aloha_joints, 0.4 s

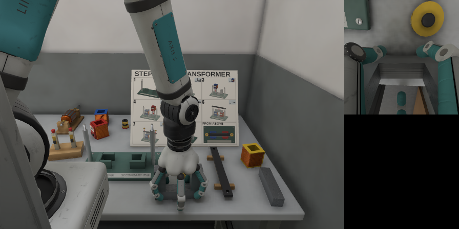R joints 48 21 139 0 20 92, 285 -254 30, 0 -1 -100, -77 -64 0, 87, tips 0 -52 147, 49 -16 147, 30 41 147, -30 41 147, -49 -16 147. Torso joints 665. Base. Camera -178 -231 486, 90 -1 -43, 0 -100 1
[0.846, 0.361, 2.429, -0.006, 0.345, 1.605, 0.55, 0.000, -0.052, 0.147, 0.049, -0.016, 0.147, 0.030, 0.041, 0.147, -0.030, 0.041, 0.147, -0.049, -0.016, 0.147, 0.665, 0.000, 0.000, 0.000]

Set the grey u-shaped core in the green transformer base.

[0.848, 0.367, 2.429, -0.005, 0.338, 1.602, 0.55, 0.000, -0.052, 0.147, 0.049, -0.016, 0.147, 0.030, 0.042, 0.147, -0.030, 0.042, 0.147, -0.049, -0.016, 0.147, 0.665, 0.000, 0.000, 0.000]
